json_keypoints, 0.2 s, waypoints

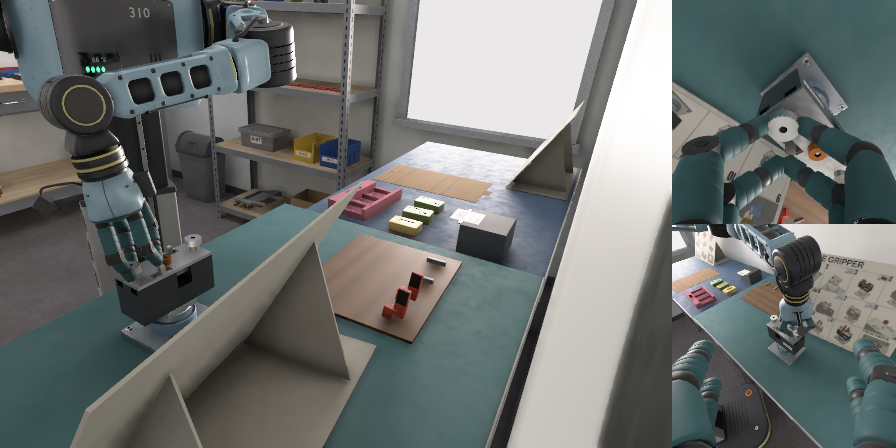R 325 -302 351, 30 83 -48, 93 -37 -6, 112, tips 19 -66 131, 19 66 131, -19 66 131, -19 -66 131. L 442 -73 139, 8 19 -98, -96 30 -2, 18, tips 18 16 131, 19 -18 131, -19 -5 126, -19 5 126. Base. Camera 1032 -160 460, -74 52 -42, 56 83 4
{"right": {"points": [289.4, -401.5, 408.7, 264.1, -278.0, 355.4, 386.3, -326.6, 347.5], "thumb": [18.6, -65.8, 131.2], "index": [18.6, 65.7, 131.2], "middle": [-18.6, 65.7, 131.2], "ring": [-18.6, -65.7, 131.2]}, "left": {"points": [433.0, -95.6, 256.8, 424.5, -67.3, 139.0, 460.4, -78.4, 139.7], "thumb": [18.2, 16.2, 130.5], "index": [18.6, -17.6, 131.3], "middle": [-18.6, -4.9, 126.2], "ring": [-18.6, 5.0, 126.4]}, "base": [0.0, 0.0, 0.000]}

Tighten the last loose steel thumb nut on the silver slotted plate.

{"right": {"points": [289.4, -401.3, 408.7, 264.1, -277.7, 355.5, 386.2, -326.3, 347.6]}, "left": {"points": [433.3, -95.5, 257.2, 432.9, -69.3, 139.5, 454.2, -76.8, 139.9], "thumb": [18.0, -10.3, 116.9], "index": [19.6, 23.3, 105.3], "middle": [-18.6, 19.4, 109.4], "ring": [-18.6, -19.7, 109.5]}, "base": [0.0, -0.1, 0.000]}
